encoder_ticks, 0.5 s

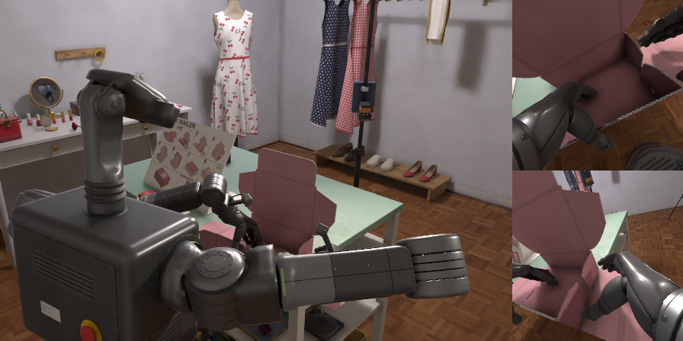R joints 109 58 -136 111 144 15 14, 519 -164 854, 14 81 -57, 99 -17 0, 96, tips 14 -11 123, 21 105 124, 4 103 125, -12 103 122, -28 102 103. L joints 64 24 -61 101 50 -84 60, 496 13 833, -25 -22 -95, -96 16 21, 96, tips 15 7 123, 21 -104 125, 4 -105 125, -12 -105 122, -28 -102 103. Torso joints 228. Base. Camera -402 -549 1516, 80 47 -37, 51 -86 0
3283,2710,500,3313,3688,2218,2202,96,14,-11,123,21,105,124,4,103,125,-12,103,122,-28,102,103,2777,2323,1356,3194,2612,1097,2734,96,15,7,123,21,-104,125,4,-105,125,-12,-105,122,-28,-102,103,228,0,0,2048

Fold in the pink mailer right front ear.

3259,2828,574,3291,3608,2089,2217,96,15,-9,124,21,104,125,4,103,125,-12,103,122,-28,103,104,2769,2321,1354,3174,2629,1098,2725,96,15,6,123,21,-104,125,3,-106,125,-14,-103,123,-28,-104,103,227,0,0,2048
